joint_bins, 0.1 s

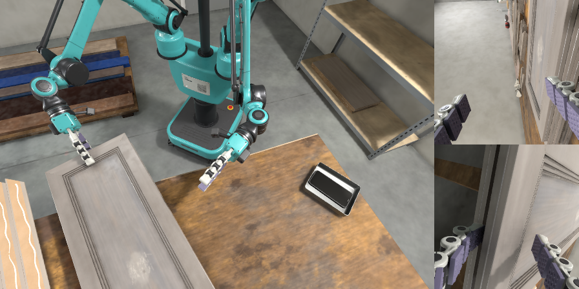R joints 3 45 121 48 69 17, 764 -40 81, 39 68 -62, 31 54 78, 65. L joints 31 33 141 86 45 12, 708 374 191, 97 -24 -5, -9 -15 -98, 90. Torso joints 14. Camera 864 475 722, -46 -20 -87, -42 91 2

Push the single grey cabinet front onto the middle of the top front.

129 125 125 126 130 128 142 128 128 128 128 128 128 197 128
